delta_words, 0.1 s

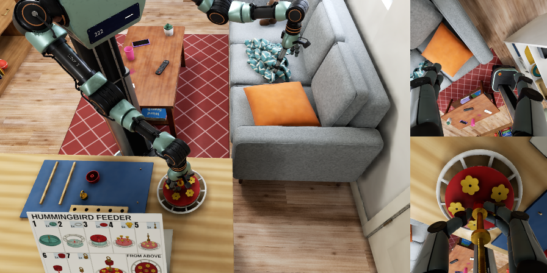R -122 1030 534, -3 100 3, -85 -1 -53, 18, tips 0 -18 145, 12 17 146, -12 18 146. L 329 835 1023, 0 100 0, -67 0 -74, 126, tips 0 75 145, 12 -74 147, -12 -74 147. Base. Camera 1111, -2 80 60, 100 3 0

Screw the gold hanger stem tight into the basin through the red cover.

R right 1 near 1 tipnear 1 cw 26 tipleft 1 close 15t500513495i500491497m500492497 L right 0 tipaway 0 B500500500
